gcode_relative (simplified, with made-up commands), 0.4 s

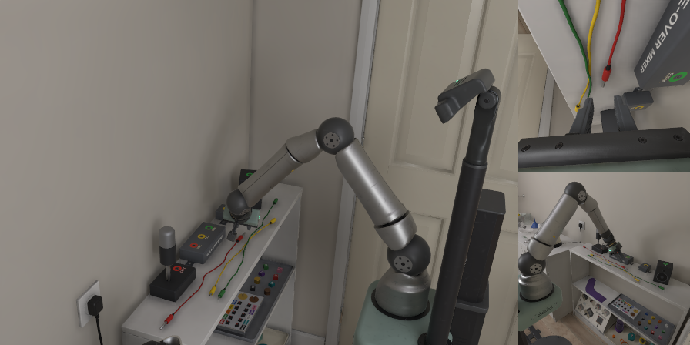R 579 -153 68, 17 -64 -75, 98 16 9, 30. Camera 10 1392 1069, 29 -85 -44, -94 -33 3

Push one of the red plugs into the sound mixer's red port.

G91 G1 X8.6 Y2.4 Z-20.4 A6.0 B5.5 C-8.6 S29.7
